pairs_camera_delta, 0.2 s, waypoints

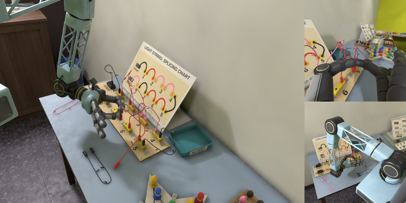R -128 46 898, 88 41 -23, -44 54 -72, 0, tips 0 -12 159, 30 113 166, 0 6 162, -30 113 166. Base. Camera 751, 9 -79 -61

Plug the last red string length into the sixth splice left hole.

position x=+13 y=-6 z=+42 rotation rx=+0.3 ry=-0.6 rz=-0.1 thumb thumb_x=+0 thumb_y=+8 thumb_z=-5 index index_x=+0 index_y=-1 index_z=+1 middle middle_x=+0 middle_y=-13 middle_z=-9 ring ring_x=+0 ring_y=-2 ring_z=+2 | base forward=+0 left=+0 turn_left=+0.0
